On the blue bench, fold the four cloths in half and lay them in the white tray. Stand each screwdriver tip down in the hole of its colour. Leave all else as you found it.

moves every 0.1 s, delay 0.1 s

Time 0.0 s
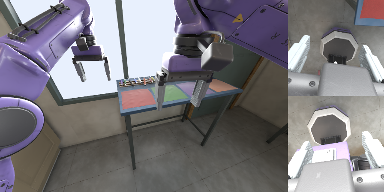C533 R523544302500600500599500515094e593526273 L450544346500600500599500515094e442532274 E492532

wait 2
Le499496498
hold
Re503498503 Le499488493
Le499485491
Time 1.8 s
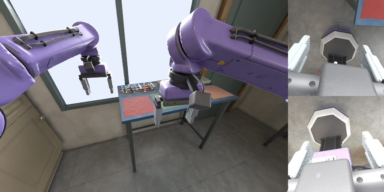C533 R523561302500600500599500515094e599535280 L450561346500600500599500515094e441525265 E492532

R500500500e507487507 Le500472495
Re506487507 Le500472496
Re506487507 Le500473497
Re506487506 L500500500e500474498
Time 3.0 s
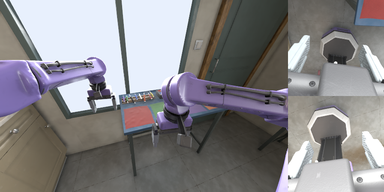C533 R523588302500600500599500515094e605547286 L450588346500600500599500515094e441524263 E492532

Re503486506 Le501477504
Re503486505 Le501477504
Re503486505 Le501478504
Re502486505 Le501478505
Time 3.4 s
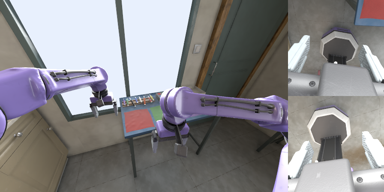C533 R523597302500600500599500515094e606552289 L450597346500600500599500515094e442525265 E492532

Re502486505 Le501478505
R500499500e502486505 Le501479506
Re502486505 Le501479506
Re502486505 Le501479506
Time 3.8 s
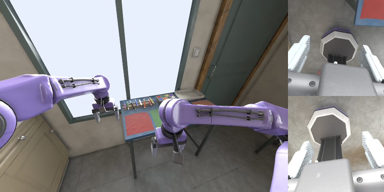C533 R523606302500600500599500515094e606555290 L450606346500600500599500515094e442526267 E492532

Re501486505 Le501479507
Re501487505 Le501481507
Re501489504 Le501484506
Re501490503 L500499500e501487505
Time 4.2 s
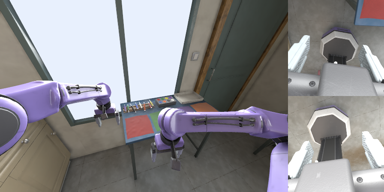C533 R523615302500600500599500515094e607560292 L450615346500600500599500515094e442528269 E492532

R500499500e500491502 Le501489504
Re500492502 Le500490504
Re500493502 Le500491504
Re500494502 Le500492503
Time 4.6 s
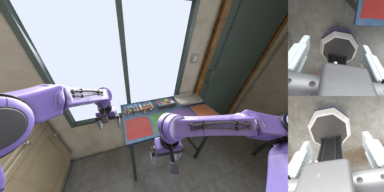C533 R523621302500600500599500515094e607562293 L450620346500600500599500515094e442529271 E492532

R500499500e500495502 Le501493503
hold
hold
Re500498500 Le500497501
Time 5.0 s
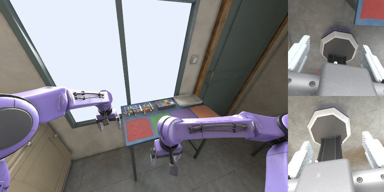C533 R523624302500600500599500515094e607563294 L450624346500600500599500515094e443530272 E492532

hold
hold
hold
L500499500
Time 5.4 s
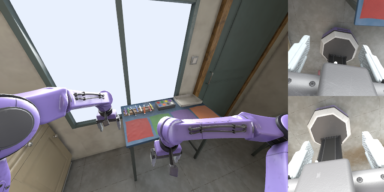C533 R523624302500600500599500515094e607563294 L450624346500600500599500515094e443530272 E492532

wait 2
E498509
E493533
E485565
E479592
E477601
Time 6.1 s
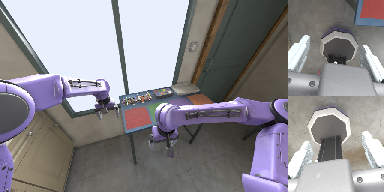C542 R521621304500600500598500518094e604560299 L445621345500600500598500519094e441527271 E490541

E480587
E487556
hold
hold
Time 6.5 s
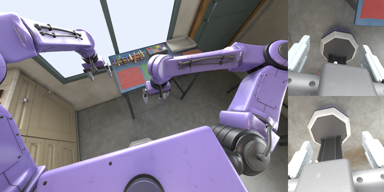C561 R514614309500600500596500527094e598553311 L436614344500600500596500527094e438520270 E485561

hold
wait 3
B500500499
B500500494
B500500485
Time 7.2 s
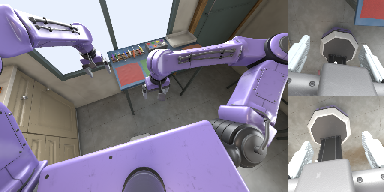C562 R514614309500600500596500527094e598552312 L435613344500600500596500527094e438519270 E485562

B500500474
B500500464
L502500500 B500500455
B500500447
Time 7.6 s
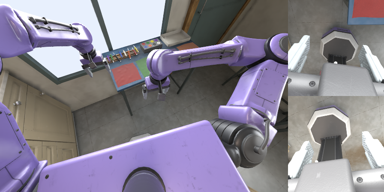C562 R514614309500600500596500527094e598552312 L435613344500600500596500527094e438519270 E485562

R501500499 B500500439
L501499500 B500500432
B500500426
R501499500 B500500421
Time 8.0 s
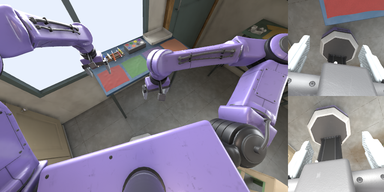C562 R514614309500600500596500527094e598552312 L436614344500600500596500527094e438519270 E485562

R501499500 L501500500 B500500418
B500500416
B500500416
B500500416
